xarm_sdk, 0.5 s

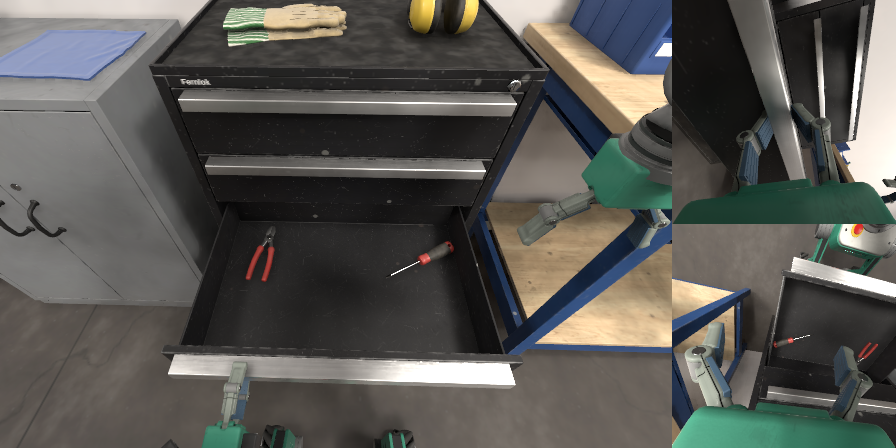R 372 -295 384, 0 0 -100, 0 100 0, 116. L 275 170 119, 100 0 2, -2 0 100, 20. Base. Head 2 49. Camera 120 2 701, 65 2 -76, 3 -100 0
right.set_servo_cartesian([371.6, -294.8, 383.9, 179.9, -0.1, 180.0])
right.set_gripper_position(850)
left.set_servo_cartesian([275.1, 170.0, 119.5, 88.9, 0.0, 90.1])
left.set_gripper_position(150)
base.move(0.0, 0.0, 0.0)
head.move(1.8, 49.4)

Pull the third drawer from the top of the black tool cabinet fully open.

right.set_servo_cartesian([371.1, -294.7, 384.2, 179.9, -0.1, 180.0])
left.set_servo_cartesian([261.5, 170.4, 120.3, 90.1, -0.4, 90.0])
left.set_gripper_position(3)
base.move(0.1, 0.2, 0.0)
